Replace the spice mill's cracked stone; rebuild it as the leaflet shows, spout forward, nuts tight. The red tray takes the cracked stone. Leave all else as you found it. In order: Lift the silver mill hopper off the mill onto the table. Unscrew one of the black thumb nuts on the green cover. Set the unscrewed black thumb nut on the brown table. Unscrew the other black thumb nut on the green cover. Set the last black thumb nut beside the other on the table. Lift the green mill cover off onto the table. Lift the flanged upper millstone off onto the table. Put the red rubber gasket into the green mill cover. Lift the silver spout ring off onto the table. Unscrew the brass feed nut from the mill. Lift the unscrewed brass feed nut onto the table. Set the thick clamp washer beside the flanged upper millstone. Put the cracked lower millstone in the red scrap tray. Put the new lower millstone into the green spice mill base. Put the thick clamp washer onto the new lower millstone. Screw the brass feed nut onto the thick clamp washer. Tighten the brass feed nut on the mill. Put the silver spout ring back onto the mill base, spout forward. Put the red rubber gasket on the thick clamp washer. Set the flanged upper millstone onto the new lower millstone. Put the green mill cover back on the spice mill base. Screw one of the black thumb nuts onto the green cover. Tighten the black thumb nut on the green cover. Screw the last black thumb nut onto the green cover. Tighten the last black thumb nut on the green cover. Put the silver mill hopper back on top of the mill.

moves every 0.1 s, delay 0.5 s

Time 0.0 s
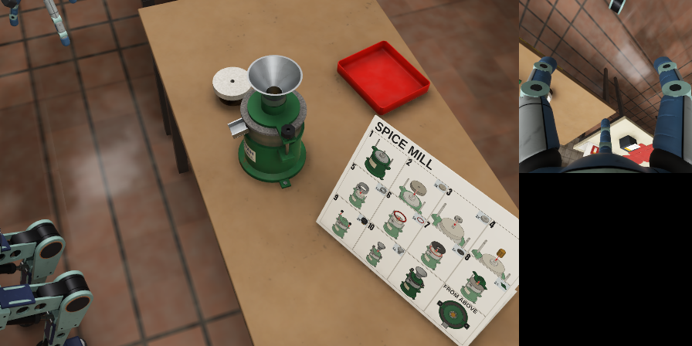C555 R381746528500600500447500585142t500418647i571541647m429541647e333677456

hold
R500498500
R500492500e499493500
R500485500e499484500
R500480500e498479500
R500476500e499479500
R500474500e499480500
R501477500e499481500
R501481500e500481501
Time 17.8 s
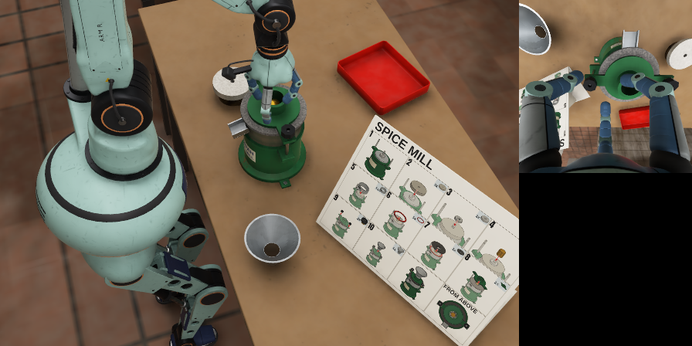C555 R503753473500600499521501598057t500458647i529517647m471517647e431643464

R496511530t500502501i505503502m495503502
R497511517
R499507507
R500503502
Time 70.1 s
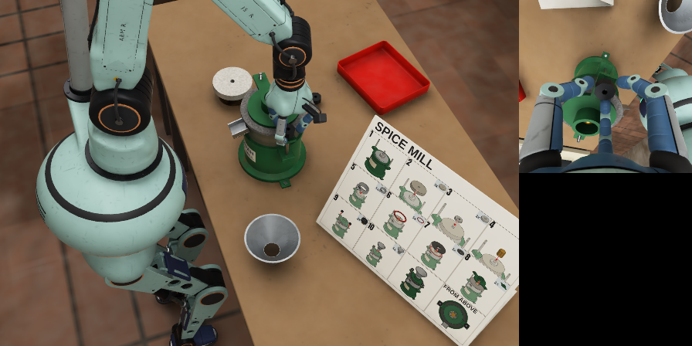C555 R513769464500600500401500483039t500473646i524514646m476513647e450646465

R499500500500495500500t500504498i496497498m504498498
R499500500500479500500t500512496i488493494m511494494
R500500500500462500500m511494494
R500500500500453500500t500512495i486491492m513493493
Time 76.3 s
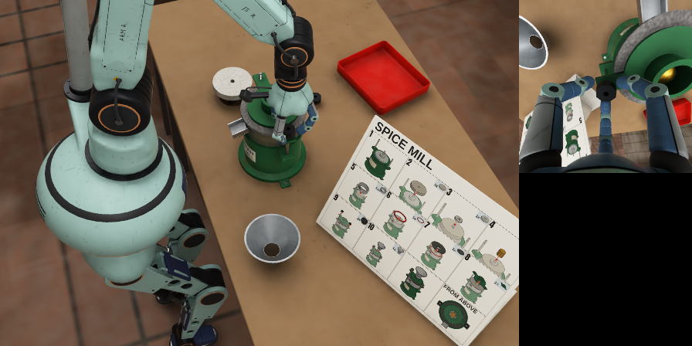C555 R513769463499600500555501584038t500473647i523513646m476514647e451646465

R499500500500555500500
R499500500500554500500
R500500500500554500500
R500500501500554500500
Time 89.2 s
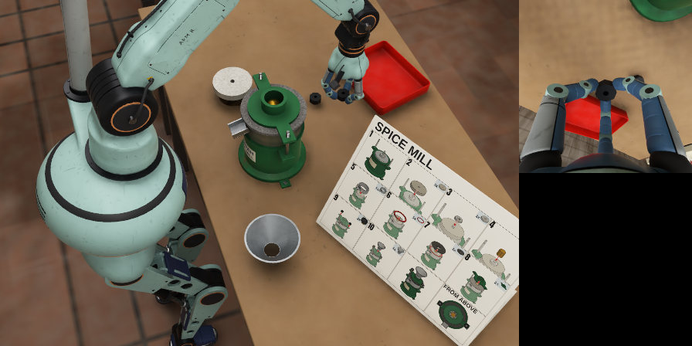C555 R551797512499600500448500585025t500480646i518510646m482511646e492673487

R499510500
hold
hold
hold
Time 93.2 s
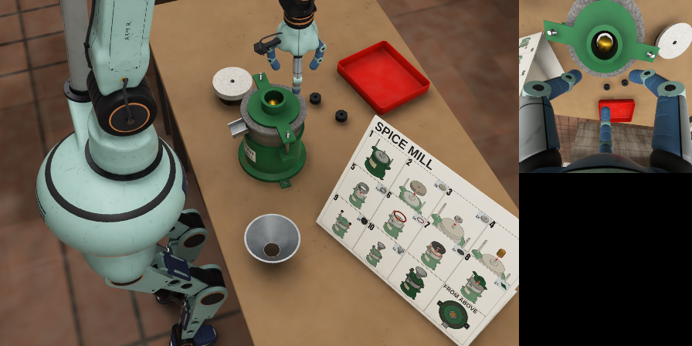C555 R516754491501600500505500600077t500453647i540523646m460523647e448646467

hold
hold
hold
R500507499
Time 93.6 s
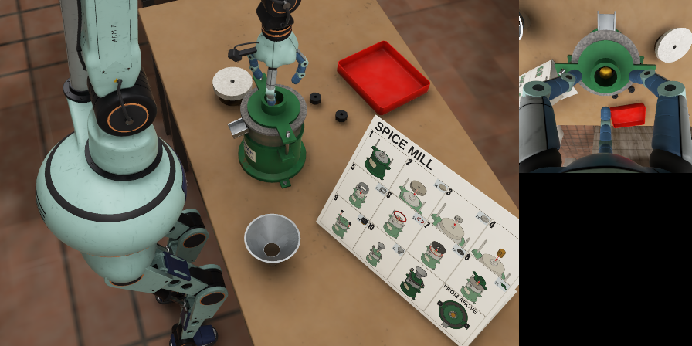C555 R506756485500600500521500598077t500453647i540523646m460523647e439644464

R499516499
R499522500
R500523500
R500519500
R500513500
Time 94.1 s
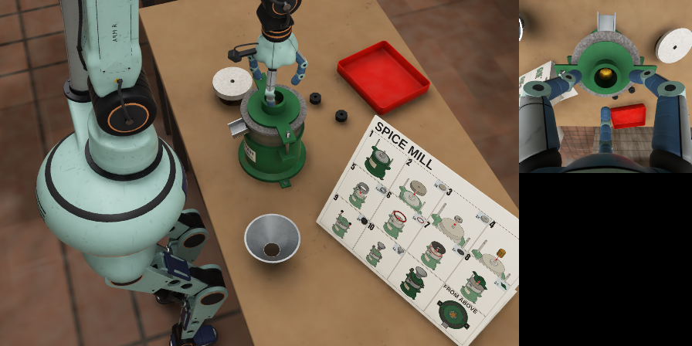C555 R506757485500600500521500598077t500453647i540523646m460523647e439644464

R500507500
hold
hold
hold
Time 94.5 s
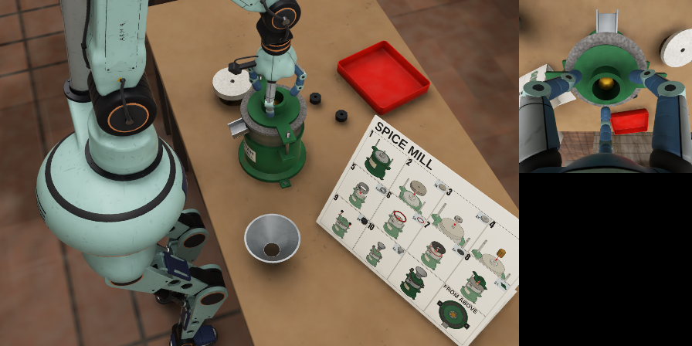C555 R506767485500600500521500598077t500453647i540523646m460523647e445645466

Rt500512500i490494500m510494500
hold
Rt500512500i490494500m511494500
Rt500505500i493496500m507496500
Rt500506498i493496498m507495497
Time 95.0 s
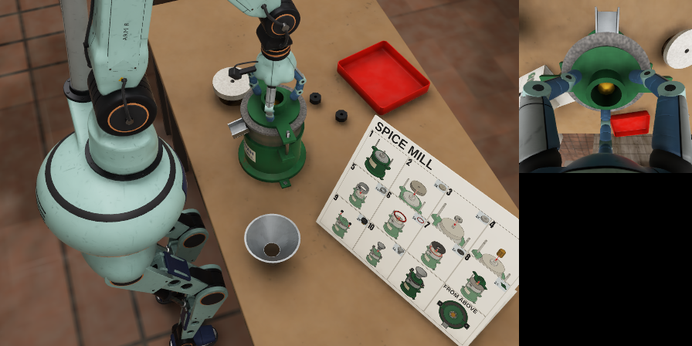C555 R506769485500600500521500598077t500453647i540523646m460523647e447645467

Rt500514495i483490494m517490493
Rt500521492i474485488m527485487
Rt500521492i473485487m527485487
hold
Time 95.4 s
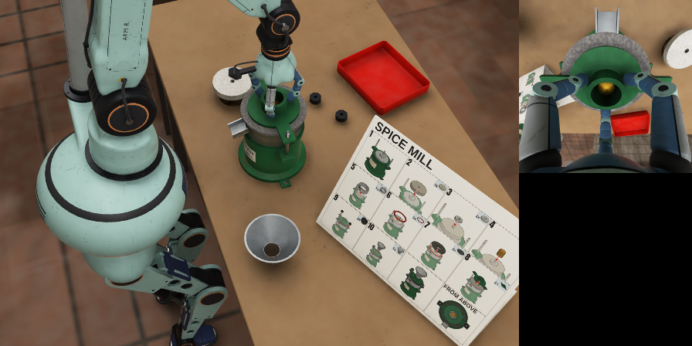C555 R506769485500600500521500598056t500465647i532518647m468518647e447645467

hold
hold
hold
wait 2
R500489500
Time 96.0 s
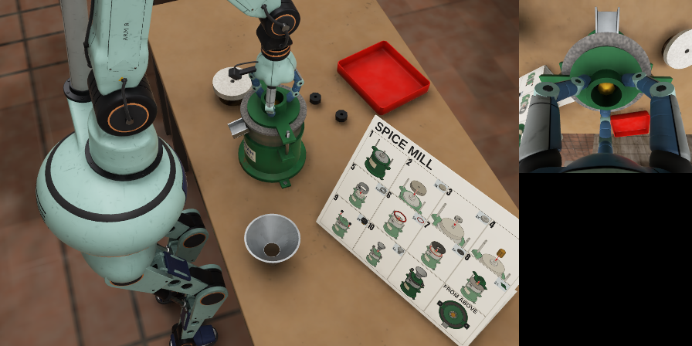C555 R506769485500600500521500598051t500467646i530517646m470517646e448645467

R500478501
R499471503
R496468507
R488472521
R480481535
R476492543
R474499546
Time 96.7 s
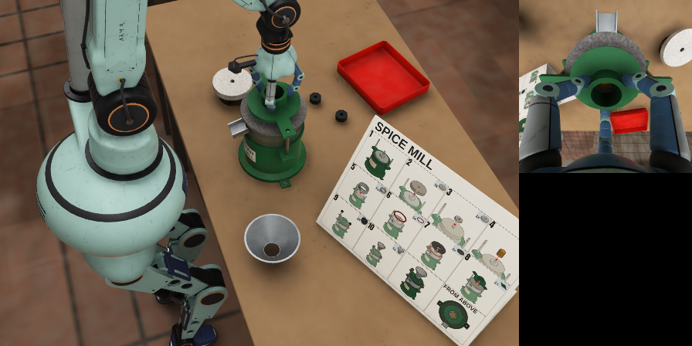C555 R506763485500600500521500598051t500467646i530517646m470517646e444645466

R474505546m527487488
R473508546
R474511545
R474514546
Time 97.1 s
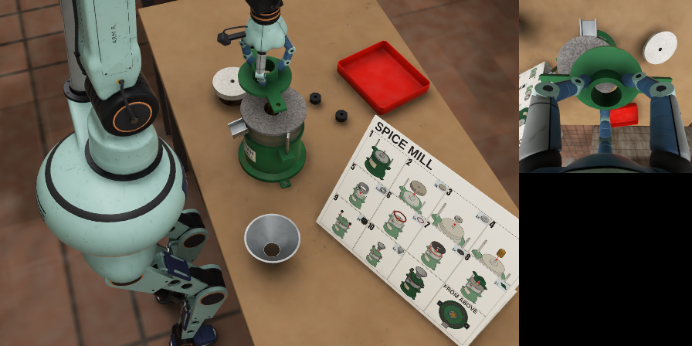C555 R500753497500600499521501598051t500467646i530517646m470517646e436644462

R475516545
R474518545
R474520544
R475521542
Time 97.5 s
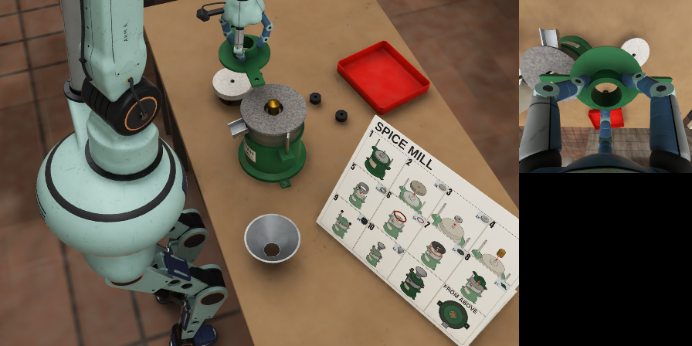C555 R489756517501600499521501598051t500467646i530517646m470517646e440644463

R476524542
R477526541
R478529539
R478532538
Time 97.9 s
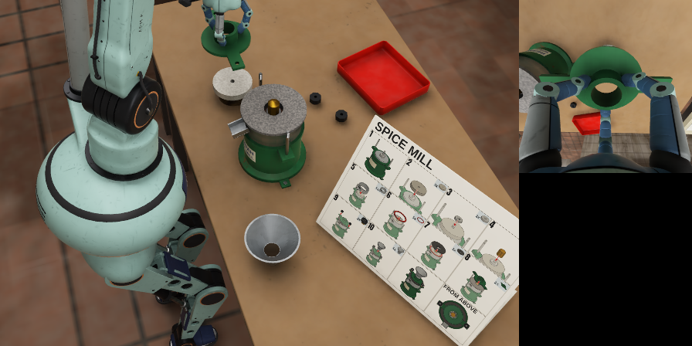C555 R478763536501600499521501598051t500467646i530517646m470517646e447646474

R480535534
R482539531
R484544526
R488546520
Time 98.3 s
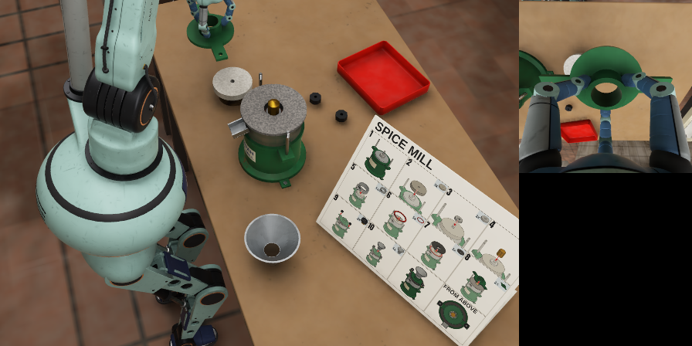C555 R468774555500600499521501598051t500467646i530517646m470517646e451651491

R493544512i473486488m527487488
R497539506
R499529501
R500519500
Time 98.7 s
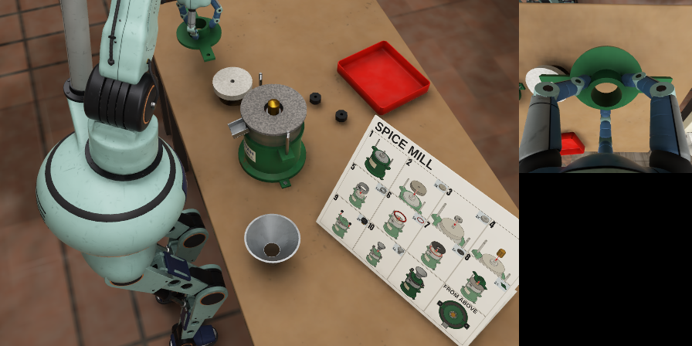C555 R459790569500600499521501598051t500467646i530517646m470517646e452661511

R500511499
R500508499
R500504500
hold
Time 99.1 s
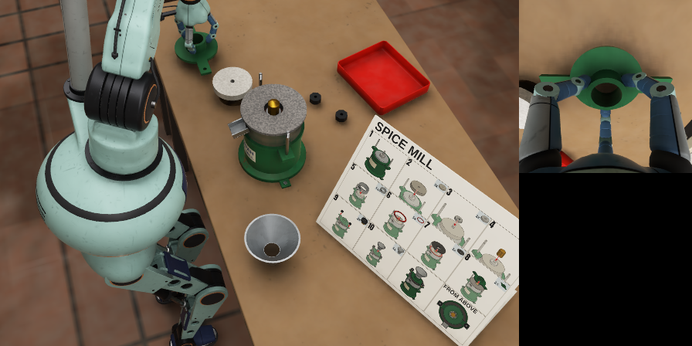C555 R457808574500600499521501598051t500468646i530517646m470517646e453673525

hold
hold
R500501500t500514496i480491493m520491493
Rt500494502i498500501m502501501
